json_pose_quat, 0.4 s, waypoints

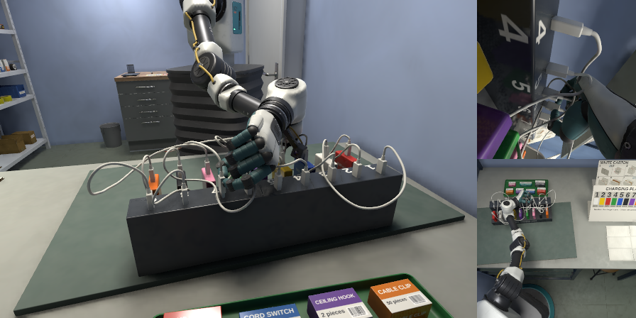R 363 -762 151, -66 -62 -43, 67 -74 5, 4, tips 18 33 107, 18 59 109, 7 45 63, -10 42 56, -22 41 51. Base. Camera 547 -1096 347, -37 84 -39, 92 40 -2
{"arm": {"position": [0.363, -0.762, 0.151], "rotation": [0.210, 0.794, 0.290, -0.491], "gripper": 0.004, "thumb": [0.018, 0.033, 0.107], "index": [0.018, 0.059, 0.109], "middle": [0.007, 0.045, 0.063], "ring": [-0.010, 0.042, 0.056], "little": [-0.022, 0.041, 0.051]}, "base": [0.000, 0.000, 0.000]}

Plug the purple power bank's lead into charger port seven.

{"arm": {"position": [0.359, -0.766, 0.150], "rotation": [0.214, 0.788, 0.289, -0.501], "gripper": 0.000, "thumb": [0.021, 0.057, 0.091], "index": [0.023, 0.036, 0.091], "middle": [0.007, 0.045, 0.062], "ring": [-0.010, 0.043, 0.056], "little": [-0.022, 0.042, 0.051]}}
